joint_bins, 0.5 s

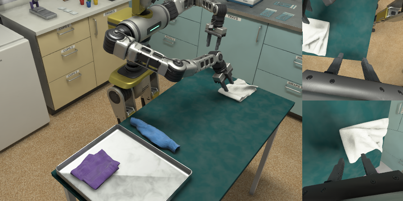R joints 72 -12 -94 67 -127 61 96, 463 205 79, 37 33 -87, 7 92 38, 46. L joints 118 95 -113 133 97 -93 -63, 281 341 203, -1 -10 -99, -98 19 -1, 51. Torso joints 478. Base. Camera 881 -1111 1003, -45 64 -62, 81 58 1

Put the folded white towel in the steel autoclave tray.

122 128 125 123 122 118 129 107 128 128 128 128 128 128 128 118 128 128 128 128
